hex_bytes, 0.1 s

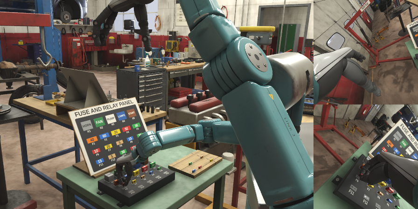R -116 571 1019, -5 100 5, -75 -7 66, 1, tips 15 38 124, 24 54 125, 6 53 125. L -77 31 689, -10 100 2, 98 10 -19, 96, tips 15 12 123, 21 -106 124, 4 -106 125. Base. Camera 639, 0 25 97, 100 -2 0

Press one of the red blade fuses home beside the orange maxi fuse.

800800800800800800FFF800800800800800800800800800800800800800800800000800800800800800800800800800800800800
